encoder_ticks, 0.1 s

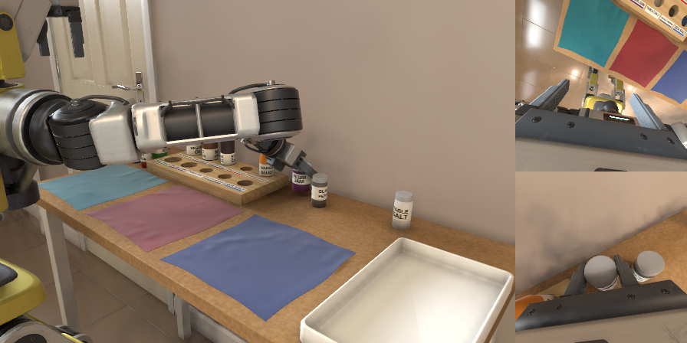R joints 102 57 -117 101 -140 64 92, 583 -370 70, 67 -37 -64, -48 -88 0, 47. L joints 132 31 -72 102 139 -115 89, 260 102 375, 0 0 -100, 0 -100 0, 110. Torso joints 333. Base. Camera -367 -769 426, 82 47 -33, 50 -87 0
3204,2693,716,3193,450,2776,3100,47,3550,2397,1230,3211,3625,742,3064,110,333,0,0,2048

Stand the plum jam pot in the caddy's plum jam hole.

3257,2715,714,3239,483,2802,3070,37,3552,2396,1231,3208,3627,740,3064,110,332,0,0,2048
